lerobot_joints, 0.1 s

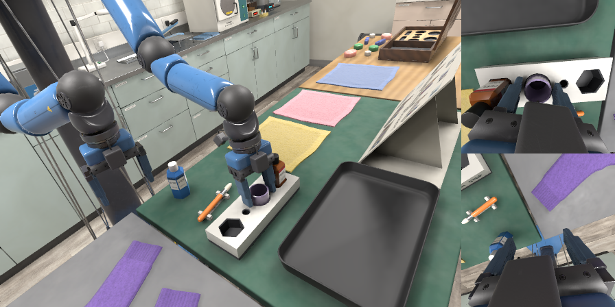R joints -27 22 87 0 -109 27, 510 1 142, 0 0 -100, 0 -100 0, 94. L joints 3 34 51 1 -75 -5, 667 242 60, 18 0 -98, -4 -100 0, 60. Torso joints 797. Base. Camera 1055 -47 507, -71 43 -56, 59 79 -15
{"right_j1.pos": -26.7, "right_j2.pos": 21.8, "right_j3.pos": 87.1, "right_j4.pos": 0.0, "right_j5.pos": -109.0, "right_j6.pos": 26.7, "right_grip.pos": 100, "left_j1.pos": 2.9, "left_j2.pos": 34.3, "left_j3.pos": 51.1, "left_j4.pos": 0.8, "left_j5.pos": -75.3, "left_j6.pos": -5.0, "left_grip.pos": 63, "t1.pos": 796.7, "forward.pos": 0.0, "left.pos": 0.0, "turn_left.pos": 0.0}

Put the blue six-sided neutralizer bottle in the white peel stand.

{"right_j1.pos": -25.1, "right_j2.pos": 21.7, "right_j3.pos": 86.5, "right_j4.pos": 0.0, "right_j5.pos": -108.2, "right_j6.pos": 25.1, "right_grip.pos": 100, "left_j1.pos": 2.8, "left_j2.pos": 31.7, "left_j3.pos": 60.3, "left_j4.pos": 0.8, "left_j5.pos": -81.9, "left_j6.pos": -5.4, "left_grip.pos": 67, "t1.pos": 796.7, "forward.pos": 0.0, "left.pos": 0.0, "turn_left.pos": 0.0}
